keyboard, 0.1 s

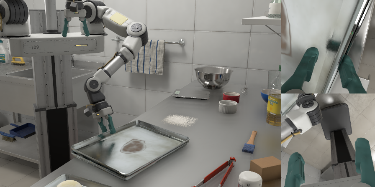R -247 84 1178, 0 100 0, -90 0 -43, 72. L -124 462 1120, 35 89 -30, -68 46 57, 28. Camera 1406, 0 26 96, 100 0 0

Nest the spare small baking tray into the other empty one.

L> a1 r2 w1 z2
